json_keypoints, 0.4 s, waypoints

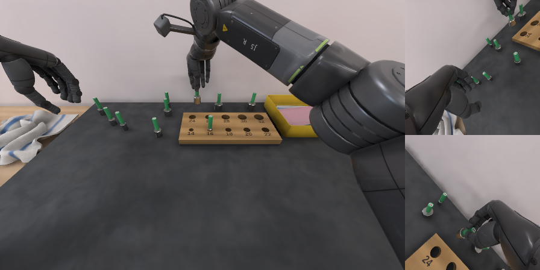R 728 26 111, 0 0 -100, 95 30 0, 4, tips 15 35 124, 21 53 125, 4 55 125, -13 49 122, -28 51 109. L 543 311 152, 0 0 -100, -98 20 0, 31, tips 15 -24 124, 21 -70 125, 4 -70 126, -13 -70 122, -28 -73 109. Base. Head 0 22. Camera 275 3 305, 73 0 -68, 0 -100 0
{"right": {"points": [727.5, 26.3, 230.8, 716.5, 22.4, 110.8, 739.0, 29.5, 110.8], "thumb": [15.4, 35.5, 124.0], "index": [21.1, 53.2, 124.7], "middle": [3.6, 55.1, 125.4], "ring": [-12.8, 48.5, 121.9], "little": [-27.8, 50.9, 109.1]}, "left": {"points": [543.7, 311.2, 271.9, 518.2, 316.1, 152.0, 568.7, 306.0, 151.9], "thumb": [15.1, -23.6, 124.1], "index": [20.7, -69.8, 125.2], "middle": [3.9, -70.3, 125.7], "ring": [-12.5, -70.4, 122.0], "little": [-28.0, -73.2, 109.4]}, "base": [0.0, 0.0, 0.000], "head": [0.001, 0.380]}

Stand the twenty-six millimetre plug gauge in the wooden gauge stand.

{"right": {"points": [686.7, 0.2, 230.0, 677.5, -3.3, 110.0, 696.5, 2.8, 110.0], "thumb": [14.5, 45.3, 121.1], "index": [20.7, 49.8, 123.4], "middle": [4.3, 48.2, 121.8], "ring": [-12.7, 48.5, 121.9]}, "left": {"points": [543.5, 310.9, 272.1, 518.2, 315.7, 152.2, 568.4, 305.7, 152.1], "thumb": [15.3, -23.6, 123.9], "index": [20.7, -69.2, 125.1], "ring": [-12.6, -70.9, 122.0], "little": [-27.9, -73.0, 109.4]}, "base": [-0.1, 0.0, 0.000], "head": [0.000, 0.382]}
